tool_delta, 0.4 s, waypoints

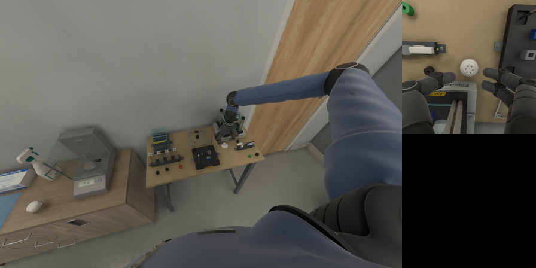R 181 791 635, 0 100 -1, -98 0 -21, 53, tips 0 -39 163, 15 37 164, -15 37 165. Base. Head -14 48. Camera 856, 0 75 66, 100 0 0

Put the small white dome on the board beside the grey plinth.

R500501529500499499501t500500500i500500500m500500500 B500500500 E500500
